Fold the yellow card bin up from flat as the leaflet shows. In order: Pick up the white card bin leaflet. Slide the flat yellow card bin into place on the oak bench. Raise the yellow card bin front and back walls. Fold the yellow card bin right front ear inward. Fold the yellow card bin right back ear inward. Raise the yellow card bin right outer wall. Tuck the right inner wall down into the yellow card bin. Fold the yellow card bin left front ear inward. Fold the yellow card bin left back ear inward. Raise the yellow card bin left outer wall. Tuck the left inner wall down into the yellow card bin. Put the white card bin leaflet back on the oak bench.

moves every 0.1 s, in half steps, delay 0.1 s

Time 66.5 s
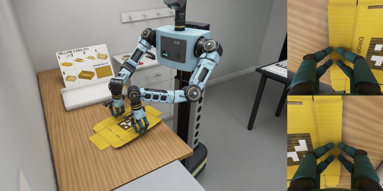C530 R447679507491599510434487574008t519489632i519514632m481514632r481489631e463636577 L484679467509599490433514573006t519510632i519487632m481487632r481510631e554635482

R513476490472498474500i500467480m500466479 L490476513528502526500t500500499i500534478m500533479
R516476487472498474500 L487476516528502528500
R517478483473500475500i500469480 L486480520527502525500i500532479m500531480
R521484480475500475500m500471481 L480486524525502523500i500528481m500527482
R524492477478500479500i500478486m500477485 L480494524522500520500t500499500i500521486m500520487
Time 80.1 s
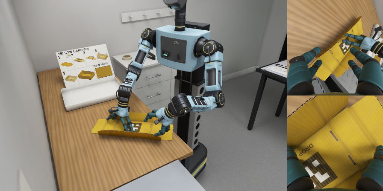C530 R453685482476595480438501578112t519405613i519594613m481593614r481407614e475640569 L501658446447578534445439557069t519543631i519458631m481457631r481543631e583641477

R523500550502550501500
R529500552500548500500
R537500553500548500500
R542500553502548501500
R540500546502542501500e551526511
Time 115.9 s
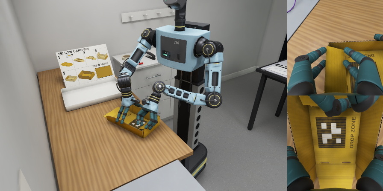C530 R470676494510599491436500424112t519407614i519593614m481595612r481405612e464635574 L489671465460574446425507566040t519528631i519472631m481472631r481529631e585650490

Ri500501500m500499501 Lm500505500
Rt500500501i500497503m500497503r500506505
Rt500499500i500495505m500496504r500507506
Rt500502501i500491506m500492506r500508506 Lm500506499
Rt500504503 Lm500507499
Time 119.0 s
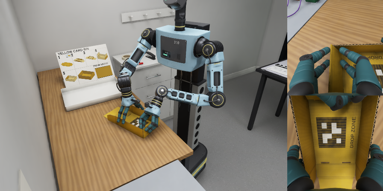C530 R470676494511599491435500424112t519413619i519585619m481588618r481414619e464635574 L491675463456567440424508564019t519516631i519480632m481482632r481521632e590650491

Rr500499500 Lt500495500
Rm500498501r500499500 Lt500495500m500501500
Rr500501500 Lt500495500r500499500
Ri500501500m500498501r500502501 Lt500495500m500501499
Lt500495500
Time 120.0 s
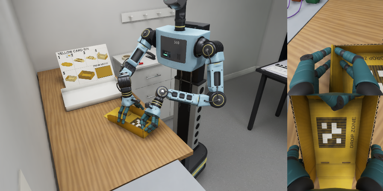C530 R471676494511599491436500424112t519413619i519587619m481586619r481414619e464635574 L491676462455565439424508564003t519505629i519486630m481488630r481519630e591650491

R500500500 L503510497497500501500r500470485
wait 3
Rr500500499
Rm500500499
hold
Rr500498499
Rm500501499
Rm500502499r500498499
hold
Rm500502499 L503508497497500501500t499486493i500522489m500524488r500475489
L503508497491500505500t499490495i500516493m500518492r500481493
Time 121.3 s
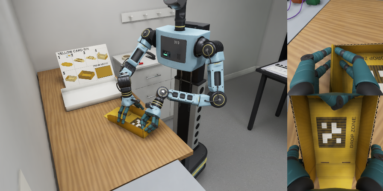C530 R470676494511599491436500424112t519413619i519587619m481587618r481413618e464635574 L491676462455564438424509565003t519505629i519486630m481488630r481518630e592650491

L503508499484502509500t500493497i500511495m500514495r500486495
Rm500499500 L503508499479502511500t500495498i500508497m500510497r500490497
Rm500499501r500501501 L503510499474502511500t500497499i500506498m500507498r500492498
Rm500499501 L502512501473502513500i500505498m500506498r500494498
L499514502476502512500t500498499i500504498m500505499r500495499
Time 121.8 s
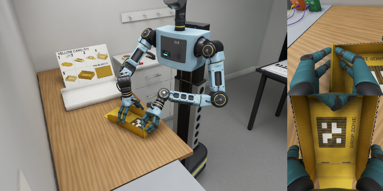C530 R470676494511599491436500424112t519413619i519587619m481587618r481413618e464635574 L491676462450553432424511564006t519506630i519484630m481488630r481519630e595650493

Rm500499501 L499516502482502508500m500504499r500496499
Rm500498501 L499520502487502506500i500504498m500506498
L500520500i500505499m500506498
Rr500501500 L501520498t499500500r500497500
Rr500502501 Lt500501500i500506499
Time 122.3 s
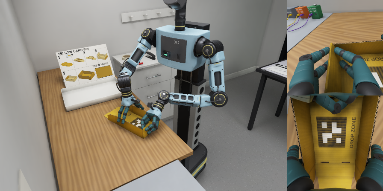C530 R470676495511599491435500424112t519413619i519587619m481586619r481413618e464635574 L491677463449546427424514563007t519505629i519481631m481485631r481519630e595651494

Li500506498m500507498
hold
Lm500507498
hold
Rr500502501
Lt500494497i500515494m500516493r500487496
Lt500487493i500526488m500527486r500476490
Lt500483490i500533483m500533480r500470485
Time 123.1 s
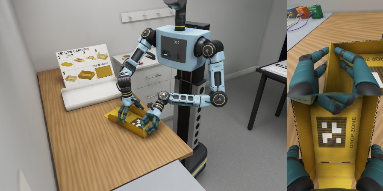C530 R471676495511599491435500424112t519413619i519587619m481586619r481414619e464635574 L491678463449546427423514563006t519504628i519481631m481485631r481518630e595651495

hold
Rm500500499 Lm500532481
hold
Rm500501499r500501500
hold
Rm500503498
hold
Lt499489494i500527487m500528485r500478489
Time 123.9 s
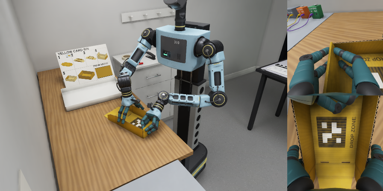C530 R471676495511599491435500424112t519413619i519587619m481586619r481415619e464635574 L491678463449546427423515562004t519503628i519482630m481486631r481515630e595651495

Rm500502499 L501510498496508505500t499492496i500521491m500522489r500484492
Rr500499500 L501512496496510505500t500495498i500517494m500518492r500488495
L501514496t500497499i500514495m500515494r500491497e514492486
Rm500499500 L501516496t500498499i500512496m500513495r500493497
Rm500499501r500502501 L501518498t500499500i500510497m500511496r500495498
Li500509497m500510496r500496498
Lt500500501m500510497r500496499
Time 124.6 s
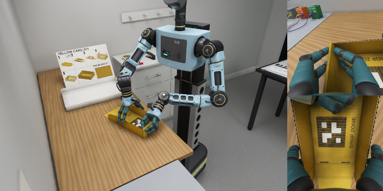C530 R471675495511599491435500424112t519413619i519587619m481587619r481413618e464635574 L491678463448546428424515564006t519503629i519481631m481485631r481516630e595651493

Rr500502501 Li500508498m500509497r500497499
Rr500502501
Lt499500500
Li500508498m500509497
Lr500498500
L501516496
Li500507498m500508497
L499516497493506508500t500501500
L498516499492506510500r500499499
L497516501i500507498m500508498
L497518501489506511500i500507498m500508498r500499500e512504513
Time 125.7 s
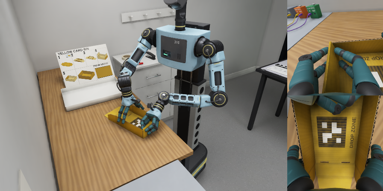C530 R471675495511599491435500424112t519413619i519587619m481587619r481414619e464635574 L491678463448546428425514564010t518505630i519479631m481484631r481517630e595651493

L497518503r500499500e512506520
L495518502e509508525
R498502499 L499500497500500500500e500498496
Li500508498m500509497e498496489
hold
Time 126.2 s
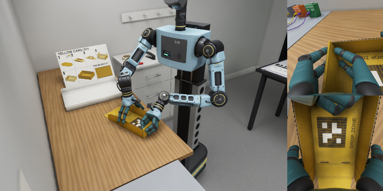C530 R471676495511599491435500424112t519413619i519587619m481587619r481414619e464635574 L490678463449549429425515565010t518505630i519479631m481483632r481518630e594651494

R500500500m500499500
L503500503
L502504505493502506500
L500514506489506513500
L501520509485508516500e518504515
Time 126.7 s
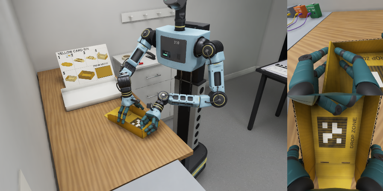C530 R470675494511599492435500424112t519413619i519587619m481586619r481414619e464635574 L490678463448546428425514564010t518506630i519480631m481484632r481518630e595651494

L502522507486508514500e518504515
hold
L503522503
R498500499 L499500497500500500500
R500500500
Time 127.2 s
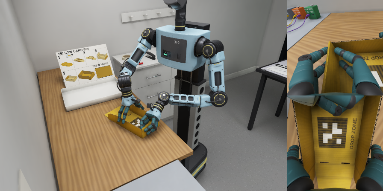C530 R471676495511599491435500424112t519413619i519587619m481586619r481413618e464635574 L490679463447548430426514566011t518506630i519478631m481483632r481518630e595652495

hold
hold
Li500506499m500507498
L502502505493502506500
L502510505489502511500
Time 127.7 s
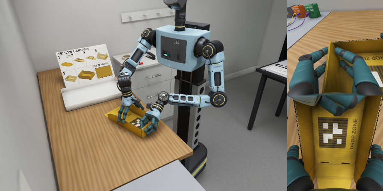C530 R471675495511599491435500424112t519413619i519587619m481586619r481414619e464635575 L489678463447547430426514565010t518506630i519480631m481484632r481518630e595652496

Rm500501499 L503518508483504515500
L505520509483504515500
Lm500508497
Li500507498
hold
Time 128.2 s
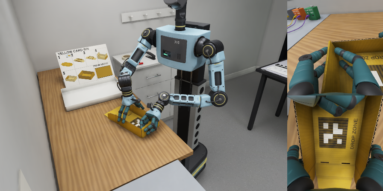C530 R471675495510599491435500424112t519413619i519587619m481586619r481413618e464635575 L489678463445544429427515566011t518506630i519478632m481483632r481518630e596652496

R500500500500500500500 L500500500502500501500
hold
hold
Rm500501499r500503501
hold
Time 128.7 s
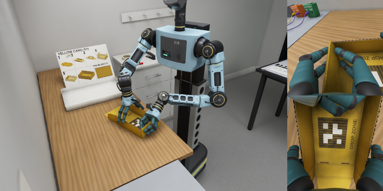C530 R471675495510599491435500424112t519413619i519587619m481585619r481414619e464635575 L489678463446547430426514566010t518506630i519480632m481484632r481519630e595652496

Rr500502501 L503502503491502507500
L505512504485502511500
L507518505483502515500
hold
Rm500502499 L505522504487502512500
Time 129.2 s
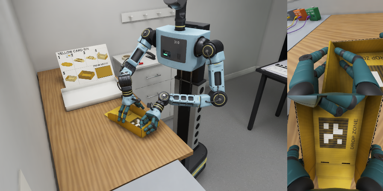C530 R471675495510599490435499424112t519413619i519587619m481586619r481414619e464635575 L489678463445544429426514566010t518506630i519479632m481483632r481518630e596652497

hold
Rr500501501
hold
R500500500i500499500m500499501 L500500500500500500500
hold
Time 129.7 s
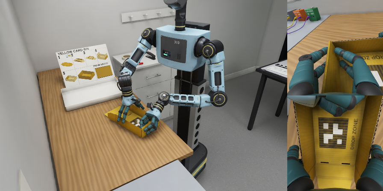C530 R471675495510599491435500424112t519413619i519587619m481588618r481412618e464635575 L489678464446546430427515566010t518506630i519479632m481483632r481518630e595652497

Rm500498501
Rr500504502
Lm500507498
Rr500504502 L501500503
L504510501493502508500
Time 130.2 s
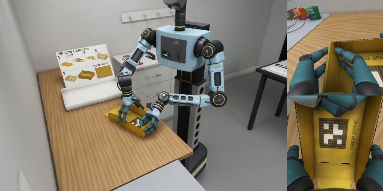C530 R471675495510599491435500424112t519413619i519586619m481586619r481414619e464635575 L489678463446545429426515566010t518506630i519480631m481484632r481519630e595652497

L507520503489502513500m500506498
Rr500502501 L507522505489502513500
Lm500507498
hold
Ri500501500r500501501
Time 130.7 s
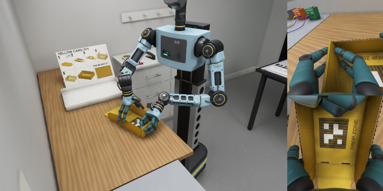C530 R471675495510599491435500424112t519413619i519586619m481586619r481414619e464635575 L489678463445545429426514566010t518506630i519480632m481484632r481519630e595652498

hold
hold
L503514499493504512500t500501500m500507497
Ri500499500r500503502 L498508495496506511500t500505501i500505499m500503499r500498500
L495502491498510510500t500510501i500503499m500500499r500499500
Rr500504502 L494492489499510508500t500511501m500499499r500499500
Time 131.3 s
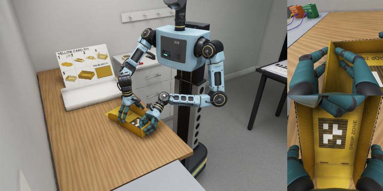C530 R471675495510599491435500424112t519413619i519586619m481586619r481413618e464635575 L488678464444547432428513568015t518510631i519479632m481482632r481519630e595652497

L496488488509508504500r500499501
L499486491521504495500i500505499
Rr500502501 L503488497531502486500
L504494501538500480500i500505499m500502499e476490473
L504498501541500477500i500505499r500497499
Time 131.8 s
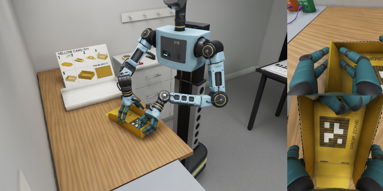C530 R471675495510599491435500424112t519413619i519586619m481586619r481416620e464635575 L488677462445558439429506570021t518518631i519481631m481481631r481520632e595651494

Ri500501500r500499500 L502500501542500476500m500501500r500496499
L504502501544502476500r500495499
Rr500499500 L503504503546502477500
L505506504547504480500r500495498
Ri500499500 L506508502547504480500
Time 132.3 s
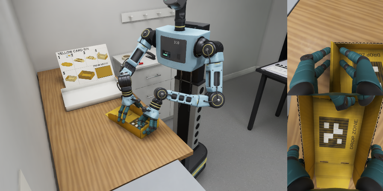C530 R471675495510599491435500424112t519413619i519587619m481586619r481414619e464635575 L489679462459584464429495571019t518518631i519483631m481482631r481519632e586649489

L505508504545504479500i500502499e459486478
Rr500501500 L505508504542504480500
L503506503537506482500i500501500r500496499
L503506503531506486500i500501500
L503504503521504491500i500501500
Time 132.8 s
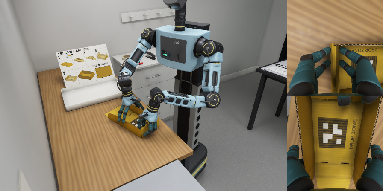C530 R471675495510599491435500424112t519413619i519586619m481586619r481414619e464635575 L490680463470595492430484570019t518518631i519483631m481481631r481518631e579647485

Lm500502500
L501500503
Rr500499499
Li500501500
Lm500502499
L504502501500500496500t500495500r500499500
L506502500499498491500i500501500r500499500
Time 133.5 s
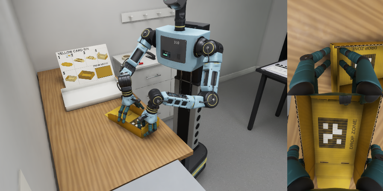C530 R471675495510599491435500424112t519413619i519586619m481586619r481415619e464635575 L490681463472596496430483570019t518517631i519482631m481481631r481518631e577646485

Rr500498499 L507502498497496486500t500495500i500501500m500501500r500499500
L504502500491498484500t500497499i500508498m500507498r500492498
L502502501488498482500t500489495i500520492m500520492r500480492
Rr500501500 L501500503485500483500t500481490i500531484m500530484r500470484
Rr500501500 L499498502483500483500t500481490i500531482m500530483r500470483
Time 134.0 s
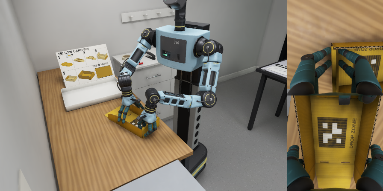C530 R471675495510599491435500424112t519413619i519586619m481586619r481413618e464635575 L491681463483598490428495569008t518512630i519488630m481488629r481513630e573645484

L499498504483500483500i500527484m500526485
L499498504484500485500i500524486m500522488
L500500504489500489500
Rr500498499 Lm500523487r500475485
L501498503497502497500
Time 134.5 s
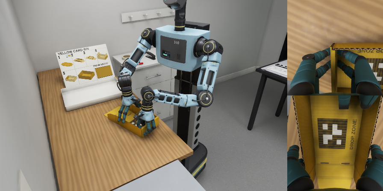C530 R471675495510599491435500424112t519413619i519586619m481586619r481415619e464635575 L491681463493598481428507569004t518510628i519489629m481490629r481511629e569644484

hold
hold
hold
R501496503t500492494i500509494m500509494r500491493 L502500501498500499500
R501490503r500490492 L502502501
R498478506500504500500r500493495 L501502503496500499500
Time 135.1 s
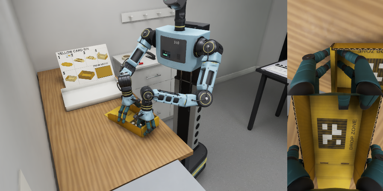C530 R471675495510599491435500424112t519409616i519590617m481590616r481408615e464635575 L491681463493598481428508569004t518510628i519489629m481490629r481511628e569644484

R493466508500510496500r500499499 L501502503495502496500
R486456514501518492500 L499502502492502493500t500486493i500526485r500476487
R480450518501526487500 L499502502489500489500
R476454523501532486500e481492516 L499502504486500486500
R475462525500536483500e472488521 L499504504485500483500
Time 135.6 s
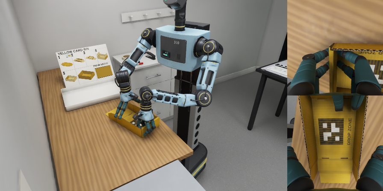C530 R468667497514598490427503431112t519405613i519595613m481595613r481405612e462634577 L491682463497597477428514568004t518509628i519489629m481489629r481510628e567643484

R475470525502536484500e468484528 L498504506483500483500
R476476523501536481500e469484529 L498504506483502483500i500527483m500525485r500478488
R479480522502532484500e477490525 L499504504482502485500
R481486521501528486500 L499504504484502485500
R485490516502522490500 L501504503487500489500t500488494m500526484r500480490
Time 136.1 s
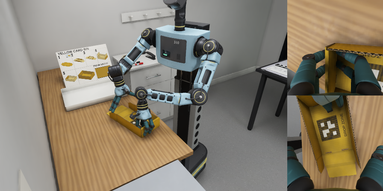C530 R463661502523596485413513452112t519405613i519595613m481595613r481405612e456632583 L491682464509594467431530566003t518508628i519489630m481489630r481508627e561641485

R489492511501518492500 L502504501490500492500
hold
Li500528482m500527483r500482491
hold
hold
